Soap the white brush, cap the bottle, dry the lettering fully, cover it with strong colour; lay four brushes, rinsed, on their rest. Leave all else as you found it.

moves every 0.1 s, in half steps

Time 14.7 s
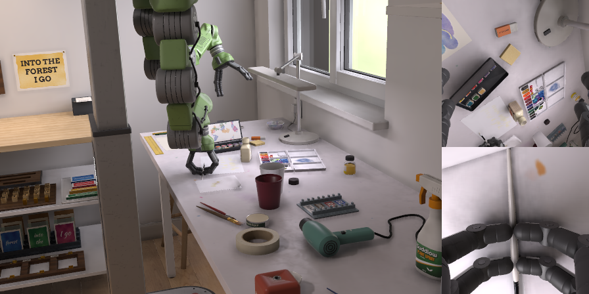C516 R474664735500600500400500505000t518491630i518507630m482508630r482490630e465606658 L507605847539587469584453474126t518574647i518426647m482426647r482574647e457567795

R499500499
R499496499t500514491i500478484m500478484r500523485
R500494497
R500488497t500515489i500477482m500477482r500524483
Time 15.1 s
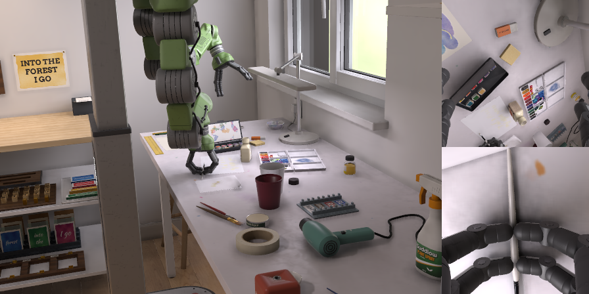C516 R474664734500600500400500505000t518491630i518507630m482508630r482490630e465606658 L507605847539587469584453474126t518574647i518426647m482426647r482574647e457567795

R499480499501502499500
R499474499i500475481m500475481r500525482
R497474497500500500500t500516488i500475480m500475480r500525481
R497480497i500474479m500474479r500526480
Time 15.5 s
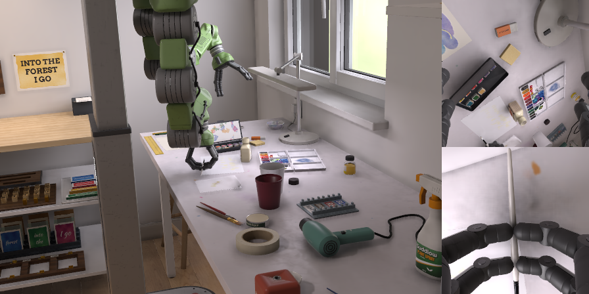C516 R474659734500600501400500506000t518491630i518507630m482508631r482490630e465605657 L507605847539587469584453474126t518574647i518426647m482426647r482574647e457567795

R500486500
R501492499t500517487i500473478m500473478r500527479
R500496497t500518486i500473477m500473477r500528478
Ri500472476m500472476r500528477
